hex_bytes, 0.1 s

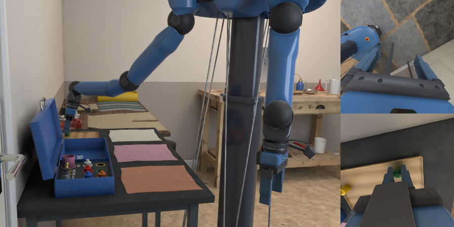R -519 420 1737, -24 97 -6, -23 0 97, 23. L 292 383 915, 0 100 0, -56 0 -83, 94. Base. Camera 455, 1 18 98, 100 -3 0

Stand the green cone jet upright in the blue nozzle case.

82080078A800800800CF2800800800800800800000800800800
